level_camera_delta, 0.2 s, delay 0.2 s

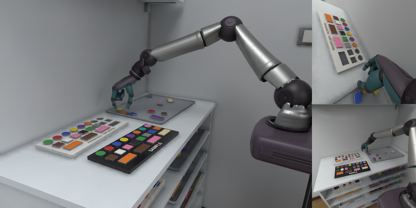R -134 301 1030, 0 100 0, -97 0 -24, 22, tips 15 21 124, 15 72 125, 6 43 74, -10 40 66, -22 39 59. Base. Camera 362, 1 27 96, 100 -5 0

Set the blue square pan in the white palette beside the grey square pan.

R529504530499459500501t500500500i500499500m500500500r500500500l500500500 B500500500
